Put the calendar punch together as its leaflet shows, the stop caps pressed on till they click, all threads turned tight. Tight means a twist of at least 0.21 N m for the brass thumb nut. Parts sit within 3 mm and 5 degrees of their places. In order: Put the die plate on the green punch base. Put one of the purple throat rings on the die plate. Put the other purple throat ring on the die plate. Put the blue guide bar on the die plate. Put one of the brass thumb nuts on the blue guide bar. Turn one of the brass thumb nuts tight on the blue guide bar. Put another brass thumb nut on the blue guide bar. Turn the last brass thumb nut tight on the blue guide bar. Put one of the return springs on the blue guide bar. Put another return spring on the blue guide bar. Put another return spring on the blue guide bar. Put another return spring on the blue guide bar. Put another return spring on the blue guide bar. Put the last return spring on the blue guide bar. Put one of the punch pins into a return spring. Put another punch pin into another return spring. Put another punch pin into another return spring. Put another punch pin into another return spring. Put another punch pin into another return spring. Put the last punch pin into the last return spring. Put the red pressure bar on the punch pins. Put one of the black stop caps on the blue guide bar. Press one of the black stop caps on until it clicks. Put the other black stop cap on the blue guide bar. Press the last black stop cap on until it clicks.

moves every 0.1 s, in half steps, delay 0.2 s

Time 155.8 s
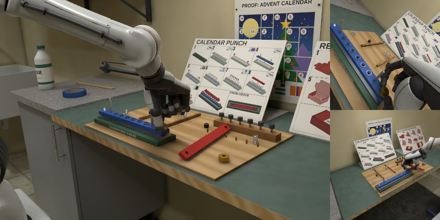C515 R496580475502600504542496591003t512548655i538582657m509563599r486558588l470558579e394482408

hold
Rt503505498i499495497
Rt499501499i501500498
Rt497497499i503503499
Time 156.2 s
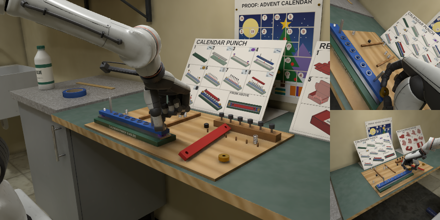C515 R496580475501600504542496591005t513547655i536583657m509563599r486558588l470558579e394482408

Rt498496500i501504500
Rt503494500i497505500
Rt509494500i491505500
Rt512496500i488504500
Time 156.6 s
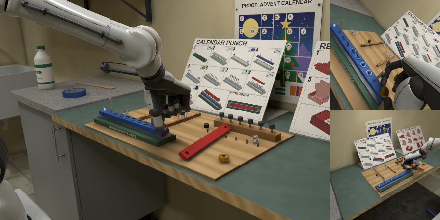C515 R496580475501600504542496591011t511543654i538587657m509563599r487558588l470558579e394482408

Rt499500500i501500500
Rt499501500i502500500m500499502r500500502l500499502
Rt503501500i497502500m500499506r500498504
Rt508500500i493503500r499498504l500499502
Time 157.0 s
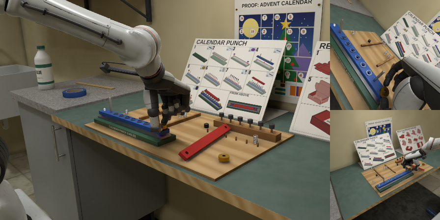C515 R496580475501600504542496591015t517540654i533590657m509563600r487558588l470558580e394482408

R499500498r499500503l500499502
R499502498i497501500r500501502
R500502500500502500500l500499502
Rr500500501
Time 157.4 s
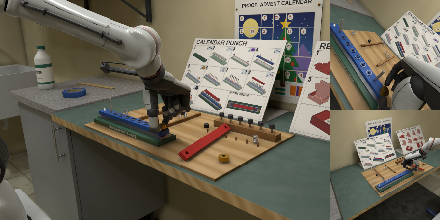C515 R496580475502600504542496591016t524540654i526593657m509562605r486557593l469557582e394482408

R499500498l501499501
hold
Rl501500501
Rt500504500i500495500
Rt500505500
Ri501495500
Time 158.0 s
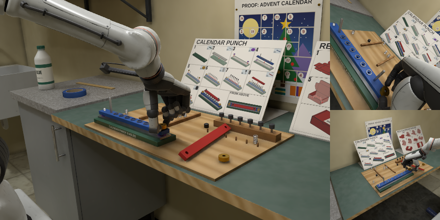C515 R496580475501600504543496590016t524540654i524593657m509562605r486557594l470555584e394482407

Rt500498500i501494499
Ri501494500
Rt501504498i501495497m500500499r500500499l500500499
Rt501513495i502488493m500500496r500500496l500500496
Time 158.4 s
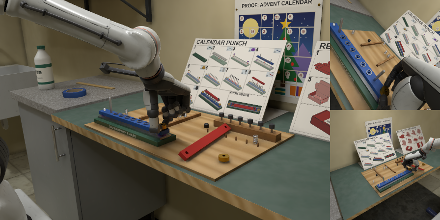C515 R496580475502600504543496590011t524543654i525587657m509562605r486557594l470556585e394482407

Rt502520492i503482489m500500495l501500496
Rt502519492i504482490m500500495r500500496l501501496
Rt502520492i504480490m500500496r500500496l501501496
Rm500500496r500500496
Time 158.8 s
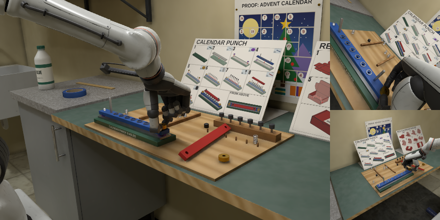C515 R496580475501600504543496590008t525545653i525586656m509562601r486557590l470556581e394482408

Rm500500496r500501496l500501497
Rm500500496r500501496l500501497
R500498500500504500500m500500496r500501496l500501497
R500498500500514500500m500500496r500501496l500501497
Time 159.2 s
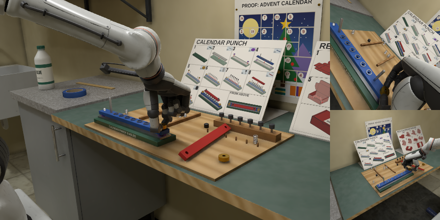C515 R496580475501600504543496590007t524545654i526586656m509562595r486557585l470557577e394482408

R499498498500522500500m500501496l500501497
R499498498499526498500r499502498l500501498
R499498498499526498500
R499498498500526500500
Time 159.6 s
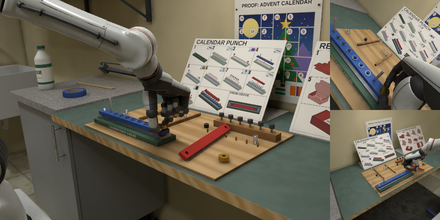C515 R496580475501600504551496586007t523545654i526585656m509563591r486558581l469559573e392482407

R499498498500526500500m500501499r500502499
R499498498499526498500
R499498498499526498500
R499498498500526500500
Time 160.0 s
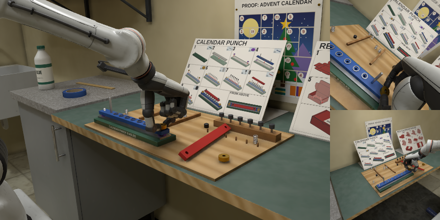C515 R496580475502600503568496574008t523545654i526585656m509563589r486560580l469559572e388482404

R499498498500526500500t505520491
R499498498500526500500
R499498498500526500500
R497498499500528500500
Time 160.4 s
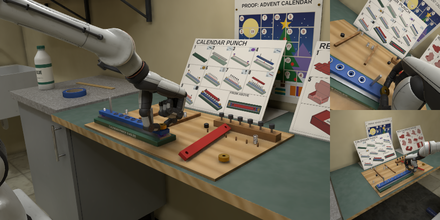C515 R495580475503600503582496557008t523545654i526585656m509564589r486561580l469559572e385483401

R497498499500528500500
R499498498500526500500
R499498498498526501500
R499498498498528501500
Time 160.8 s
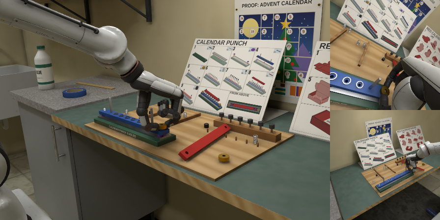C515 R495580475503600503591496541008t523545654i526585656m509564589r486561580l469559572e385483400

R499498498499528498500
R497498499499526498500
R499498498500526500500
R499498498500526500500
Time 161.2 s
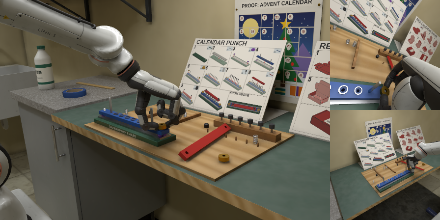C515 R495580474504600502597496523008t523545654i526585656m509564589r486561580l469559572e386483400

R499498498500528500500
R499498498498528501500
R499498498498526501500
R499498498500526500500
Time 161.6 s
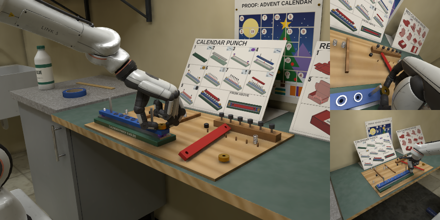C515 R495580474504600501600496500008t523545654i526585656m509564589r486561580l469559572e390482401

R499498498500524500500
Rt507520491
hold
hold
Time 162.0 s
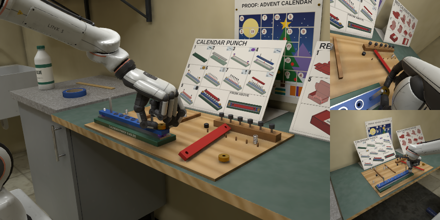C515 R495581474504600500599496483008t522545654i526585656m509564589r486561580l469559572e393482404

Rt505513495i501488495
Rt501502499i500498499
R499498498t500499500i500501500
Rt500499500i500501500
Rt500499500i500501500
Rt500498499i500502499
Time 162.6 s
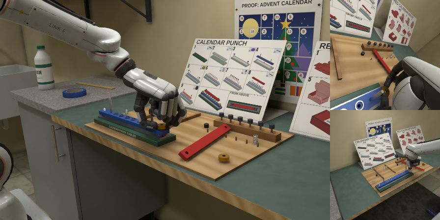C515 R495580474504600500599496483011t521543654i526587657m509564589r486561580l469559572e393482404

Rt501493500i499508499m500499505r500499502l501498503
Rt502493500i498509499m500498510r500495505l500499505
Rt502496501i498506500m500497511r500497508l501496506
Rt502501501m500499510r500499505l501498507
